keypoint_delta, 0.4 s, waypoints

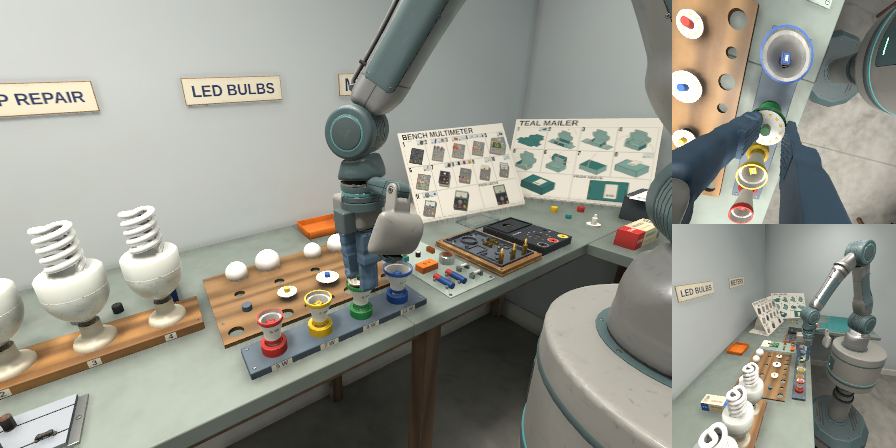R 37 298 482, 3 100 -4, 49 -5 -87, 28. Base. Camera 385, -2 37 93, 100 6 0

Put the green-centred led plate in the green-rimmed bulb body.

R501500500491500513505499487 B500500500
